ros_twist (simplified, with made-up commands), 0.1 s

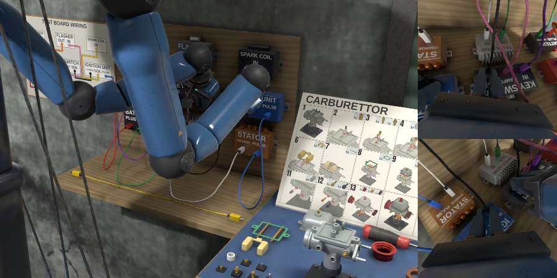R 618 -182 232, 64 50 -59, -1 77 64, 14. L 616 -73 233, 63 26 -73, 0 94 34, 12. Base. Camera -676 -775 677, 83 44 -36, 47 -88 2

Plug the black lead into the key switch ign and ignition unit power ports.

right_twist: {linear: {x: 0.000, y: 0.000, z: 0.000}, angular: {x: 0.00, y: 0.00, z: 0.00}}
right_gripper: {position: 0.027}
left_twist: {linear: {x: 0.000, y: 0.000, z: 0.000}, angular: {x: 0.00, y: 0.00, z: 0.00}}
left_gripper: {position: 0.027}
cmd_vel: {linear: {x: -0.004, y: 0.000}, angular: {z: 0.00}}
